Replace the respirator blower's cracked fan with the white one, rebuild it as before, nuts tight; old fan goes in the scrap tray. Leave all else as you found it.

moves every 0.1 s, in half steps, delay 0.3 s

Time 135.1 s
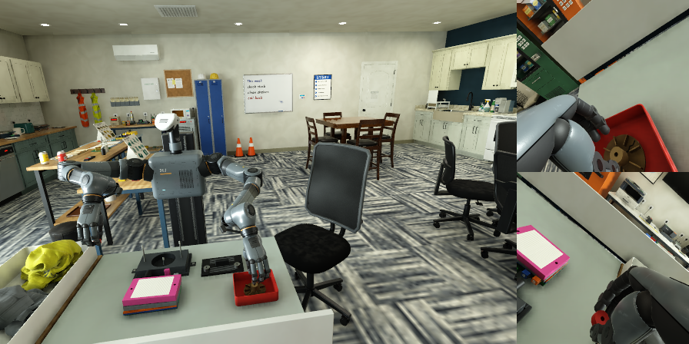C516 R343626476500600500513500401016t517531623i525562624m506564624r486559621e273582562 L489655457500600500460500592037t517480624i526426625m506426625r485426621e491602570

L511500615
L510504617
L509506610
L507514598
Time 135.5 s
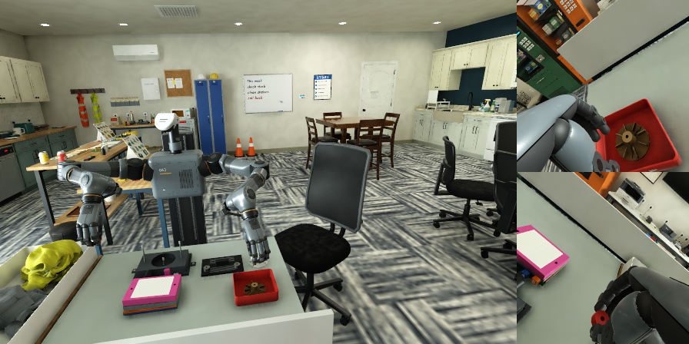C516 R343627476500600500513500401016t517531623i525562624m506564624r486559621e273582562 L490646471501600499460501592037t517480624i526426625m506426625r485426621e502595583

L505530561
L503538523
L500530504
hold
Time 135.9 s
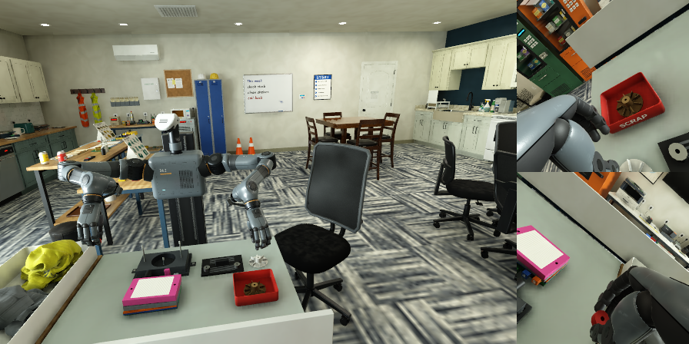C516 R343626476500600500513500401016t517531623i525562624m506564624r486559621e273582562 L493648497501600499460501592037t517480624i526426625m506426625r485426621e510588607

hold
hold
L501510503
L501524503
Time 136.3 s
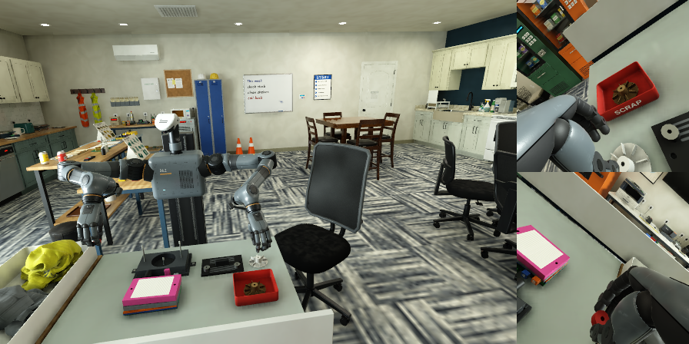C516 R343627476500600500513500401016t517531623i525562624m506564624r486559621e273582562 L493653498500600500460500592037t517480624i526426625m506426625r485426621e511589607

L501538507
L502546512
L502546510
L502538505
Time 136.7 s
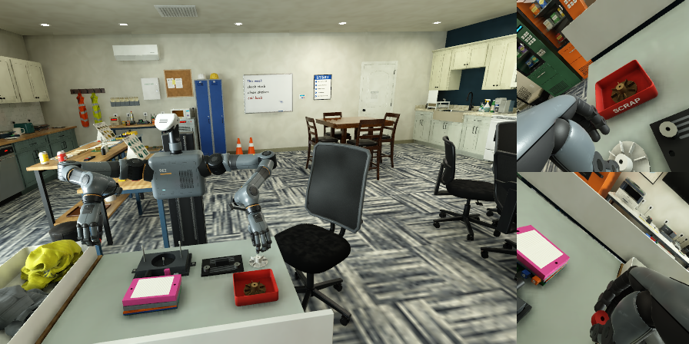C516 R343626476500600500513500401016t517531623i525562624m506564624r486559621e273582562 L493656498500600500460500592037t517480624i526426625m506426625r485426621e511591607

L499528502
L499522502e498504495
Le498496495
L500502500
